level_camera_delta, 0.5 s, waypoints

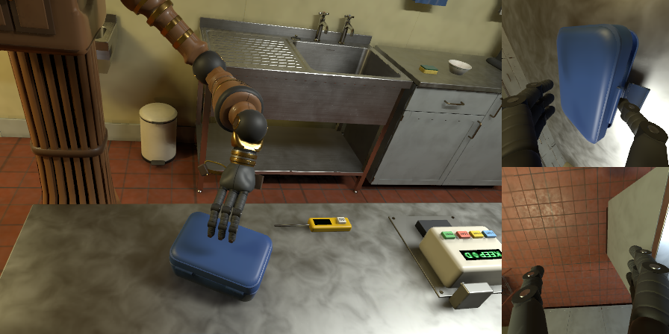R -699 486 347, 0 100 0, 99 0 16, 126, tips 0 -75 145, 23 74 147, 0 74 147, -23 74 147. L 38 593 550, -9 81 -58, 26 58 78, 97, tips 0 58 145, 23 -56 147, 0 -56 147, -23 -56 147. Camera 699, 9 60 79, 99 -15 0

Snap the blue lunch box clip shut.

R500500500 L515508542497506510501t500501500i500499500m500499500r500499500
